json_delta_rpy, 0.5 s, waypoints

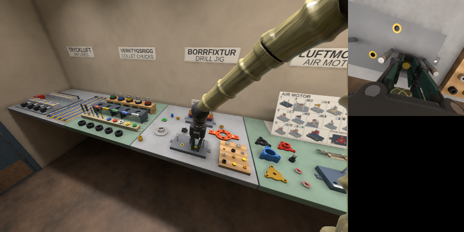R 634 -151 38, 0 0 -100, -39 -92 0, 20. Base. Head -2 31. Camera 140 -4 536, 86 -4 -51, -4 -100 0

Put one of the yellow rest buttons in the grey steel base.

{"arm": {"position": {"x": 0.0, "y": -0.5, "z": 38.3}, "rotation": {"roll": -0.1, "pitch": 0.2, "yaw": 0.0}}, "head": {"pan": 0.1, "tilt": 0.0}}
